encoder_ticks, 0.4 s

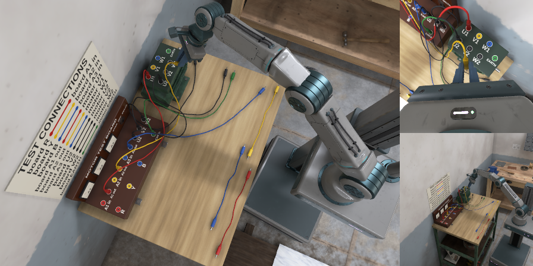R joints 100 49 -5 48 27 72 -67, 3 -714 225, 33 -29 -90, -65 -76 0, 11. Torso joints 497. Base. Camera 440 -411 1171, -25 -12 -96, -49 87 2
3180,2604,1997,2592,2360,2867,1280,11,497,0,0,2048

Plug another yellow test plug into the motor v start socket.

3182,2678,2044,2513,2470,2705,1355,5,497,0,0,2048
